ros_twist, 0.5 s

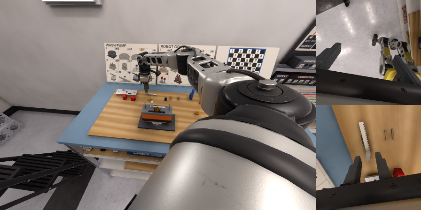R 529 -476 63, 0 0 -100, -55 83 0, 30. L 288 365 387, 0 0 -100, 0 -100 0, 110. Base. Head -51 45. Camera 92 -63 499, 45 -55 -70, -77 -63 0

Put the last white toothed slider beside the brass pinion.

right_twist: {linear: {x: 0.000, y: 0.000, z: -0.030}, angular: {x: 0.00, y: 0.00, z: 0.00}}
right_gripper: {position: 0.030}
left_twist: {linear: {x: 0.000, y: 0.000, z: 0.000}, angular: {x: 0.00, y: 0.00, z: 0.00}}
left_gripper: {position: 0.110}
cmd_vel: {linear: {x: 0.000, y: 0.000}, angular: {z: 0.000}}
head: {pan: 0.00, tilt: 0.00}
